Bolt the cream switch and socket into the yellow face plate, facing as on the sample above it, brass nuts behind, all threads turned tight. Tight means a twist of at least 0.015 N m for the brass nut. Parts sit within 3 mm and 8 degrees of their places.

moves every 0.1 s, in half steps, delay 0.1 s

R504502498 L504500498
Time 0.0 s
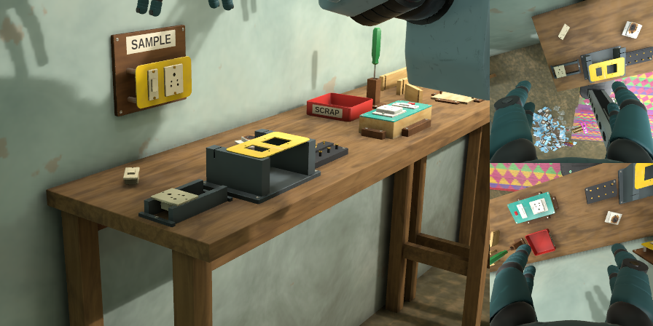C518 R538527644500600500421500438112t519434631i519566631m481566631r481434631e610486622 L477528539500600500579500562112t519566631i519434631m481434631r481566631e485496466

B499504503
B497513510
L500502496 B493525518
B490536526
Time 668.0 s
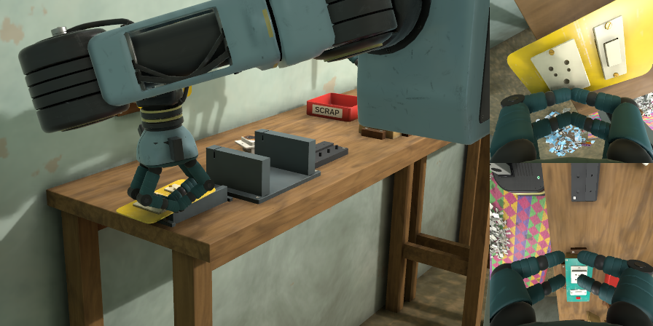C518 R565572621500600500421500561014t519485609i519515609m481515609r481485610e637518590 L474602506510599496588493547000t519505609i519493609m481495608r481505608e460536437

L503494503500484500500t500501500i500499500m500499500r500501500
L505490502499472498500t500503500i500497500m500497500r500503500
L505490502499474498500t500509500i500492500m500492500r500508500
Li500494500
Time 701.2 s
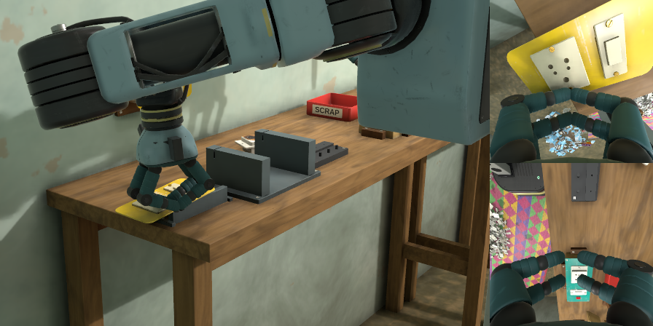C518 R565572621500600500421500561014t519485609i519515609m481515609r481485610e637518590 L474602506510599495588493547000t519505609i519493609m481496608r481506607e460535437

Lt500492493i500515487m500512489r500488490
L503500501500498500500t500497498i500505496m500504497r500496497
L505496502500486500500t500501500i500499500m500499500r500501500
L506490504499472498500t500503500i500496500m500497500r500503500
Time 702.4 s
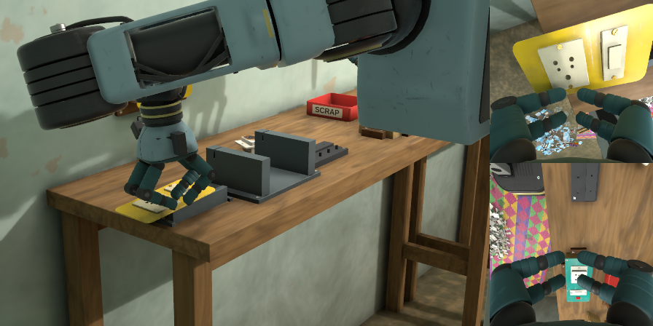C518 R565572621500600500421500561014t519485609i519515609m481515609r481485610e637518590 L474600507512599497573493568012t519514609i519486609m481486609r481514609e460535437

L509490525495372493500
L502492530494358492500
L496496535492352492500
L490498537492350492500e502502484
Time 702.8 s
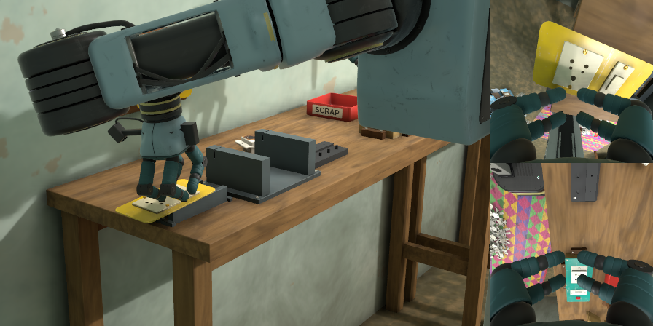C518 R565572621500600500421500561014t519485609i519515609m481515609r481485610e637518590 L475598511515599504515494599012t519514609i519486609m481485609r481514609e460537437

L484500538494350492500
L478500536494350492500
L475500533494350492500
L470500531494350492500
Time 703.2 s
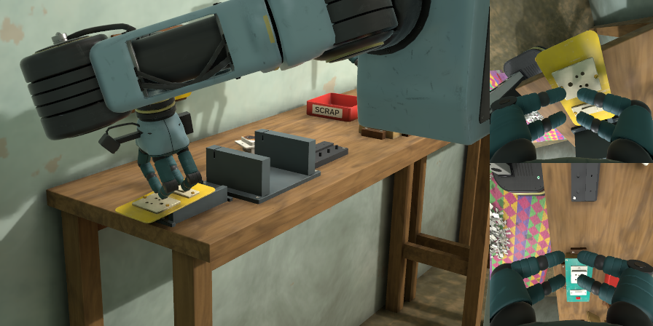C518 R565572621500600500421500561014t519485609i519515609m481515609r481485610e637518590 L470598518512598513429499570012t519514609i519486609m481485609r481514609e461538438

L468502527494350492500
L466504522494348492500
L464502518494348492500
L464502512494350492500
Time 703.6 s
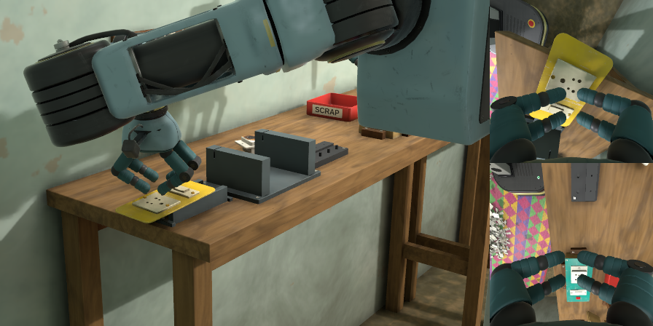C518 R565572621500600500421500561014t519485609i519515609m481515609r481485610e637518590 L465598521505599516400504504012t519514609i519486609m481485609r481514609e461540439

L466502506495350493500
L467504504495350493500e501504493
L471504499495350493500
L474504496494356492500
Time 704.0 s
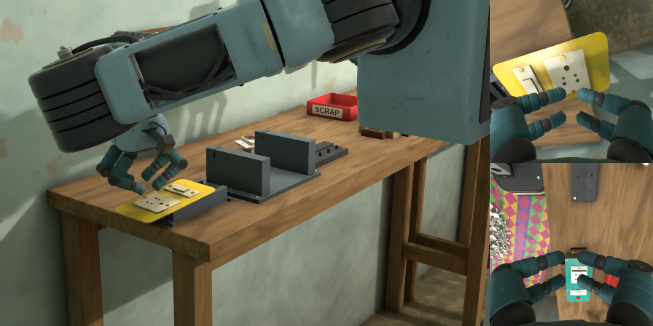C518 R565572621500600500421500561014t519485609i519515609m481515609r481485610e637519590 L458599521496599513438507422012t519514609i519486609m481485609r481514609e462541441

L483502496496396495500
L492502497497440497500
hold
hold
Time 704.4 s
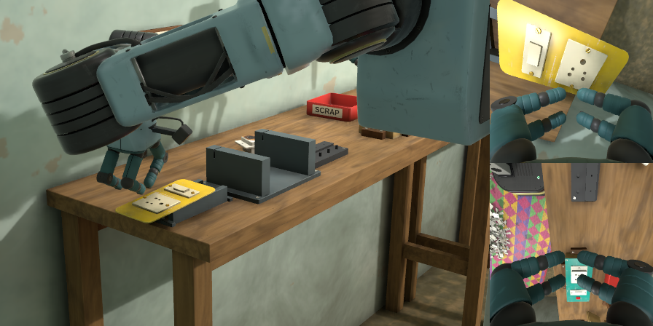C518 R565572621500600500421500561014t519485609i519515609m481515609r481485610e637519590 L456599521494599509469506405012t519514609i519486609m481485609r481514609e462543442

hold
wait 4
L503508501
L503516501
L503520501
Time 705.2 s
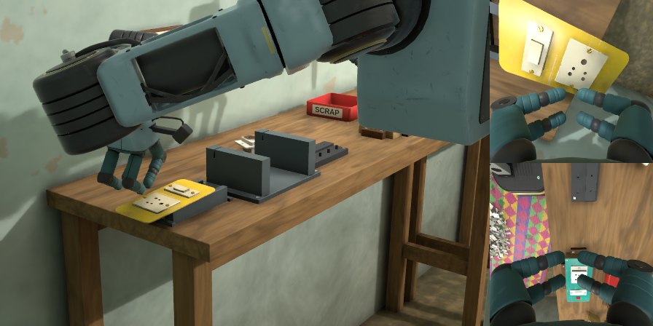C518 R565572621500600500421500561014t519485609i519515609m481515609r481485610e637519590 L456599521494599509470506405012t519514609i519486609m481485609r481514609e462543442

L503518501
hold
hold
hold
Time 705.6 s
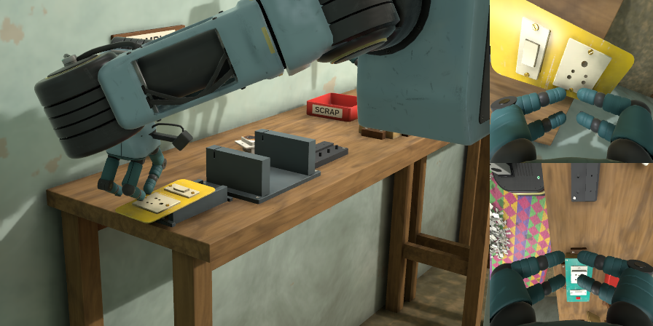C518 R565572621500600500421500561014t519485609i519515609m481515609r481485610e637519590 L456602521494599509469506405012t519514609i519486609m481485609r481514609e463544442

Lt500495500i500505500m500505500r500495500
hold
Lt500495500i500505500m500505500
Lt500495500i500505500m500505500r500495500
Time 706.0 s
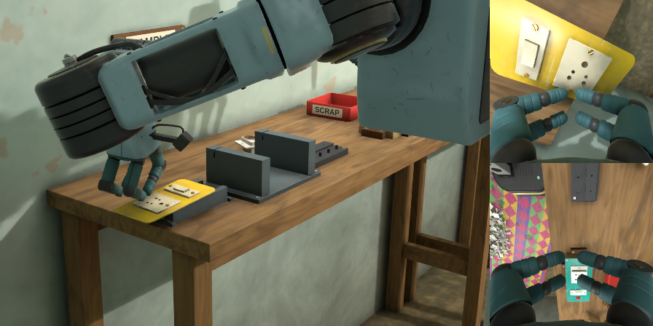C518 R565572621500600500421500561014t519485609i519515609m481515609r481485610e637519590 L456602521494599509470506405003t519510609i519490609m481490609r481510609e463544442

Lt500495500i500505500m500505500r500495500
Lt500495500m500505500r500495500
Lt500498498i500503498m500503498r500498498
L503502503t500498498i500504497m500503497r500497497
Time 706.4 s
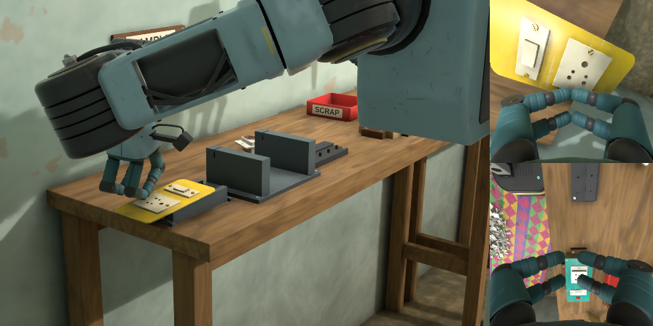C518 R565572621500600500421500561014t519485609i519515609m481515609r481485610e637519590 L456602520494599509469506405000t519506609i519493610m481493610r481507609e463544442

Lt500497498i500505497m500504497r500496497
Li500505497m500505497r500495497
Lt500496498i500506496
Li500507496m500505497r500495497
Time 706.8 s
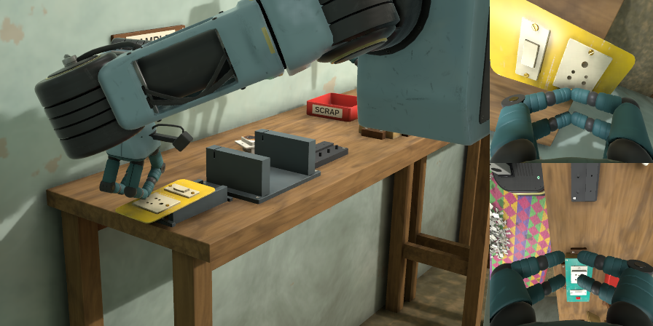C518 R565572621500600500421500561014t519485609i519515609m481515609r481485610e637519590 L456602521494599509469506405000t519506609i519494609m481494608r481506608e463544443

Lt500495497i500507495m500506496r500494496
Li500508495
Lt500495496i500508494m500507495r500493495
Lt500494496i500509494
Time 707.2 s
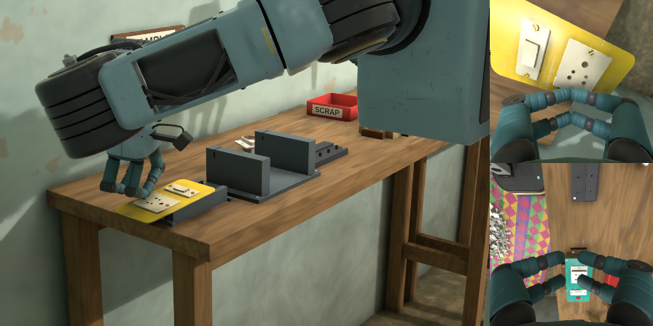C518 R565572621500600500421500561014t519485609i519515609m481515609r481485610e637519590 L456602521494599509469506405000t519506609i519494609m481495608r481506608e463544443

Li500509493m500508494r500492495
Lt500494495i500510492r500492494
Lt500493495m500509493r500491493
Li500511491
